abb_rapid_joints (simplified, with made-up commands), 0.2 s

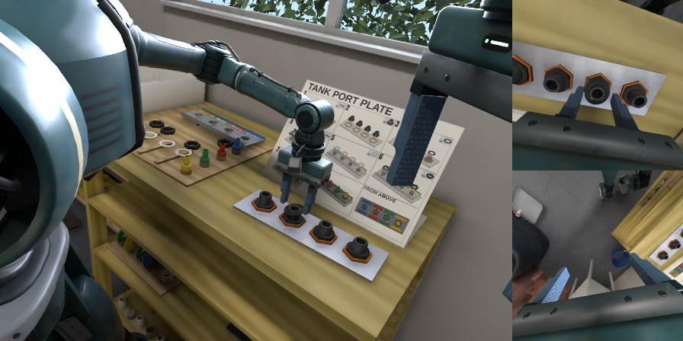R joints -17 132 36 106 -49 89 -144, 383 -291 1226, 0 0 -100, 0 100 0, 110. L joints 76 40 -88 94 78 -84 96, 483 181 918, 1 0 -100, -65 76 0, 50. Torso joints 450. Base. Camera 198 -449 1341, 24 85 -46, 97 -20 13
T_ROB_R: MoveAbsJ [-17.5,131.7,35.6,106.3,-49.0,89.1,-144.5], v10, fine, tool0;
T_ROB_R: g_MoveTo 110.0;
T_ROB_L: MoveAbsJ [75.7,39.8,-88.1,94.0,78.1,-83.6,95.5], v10, fine, tool0;
T_ROB_L: g_MoveTo 50.0;
Set_torso [449.9];
Set_base [0.0,0.0,0.0];

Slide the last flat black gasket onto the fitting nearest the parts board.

T_ROB_L: MoveAbsJ [76.5,40.1,-87.4,94.3,79.2,-84.5,93.1], v50, fine, tool0;
T_ROB_L: g_MoveTo 38.0;
Set_base [-0.1,0.0,0.0];
